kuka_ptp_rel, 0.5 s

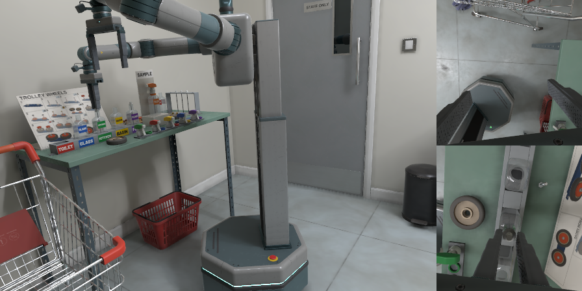R joints 90 14 -92 63 -89 88 -4, 745 -74 1021, 0 0 -100, 80 -60 0, 24. L joints 111 58 -86 113 -71 105 -57, 510 329 1217, 0 0 -100, 90 -43 0, 128. Torso joints 775. Base. Camera 105 1580 1222, 2 -96 -26, -100 0 -8

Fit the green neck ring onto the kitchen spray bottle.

R: PTP_REL {A1 -0.28, A2 10.11, A3 -0.29, A4 24.38, A5 -1.01, A6 -0.62, A7 14.26}
R: GRIP(35.9)
L: PTP_REL {A1 0.01, A2 -0.05, A3 0.00, A4 -0.03, A5 0.01, A6 0.01, A7 0.03}
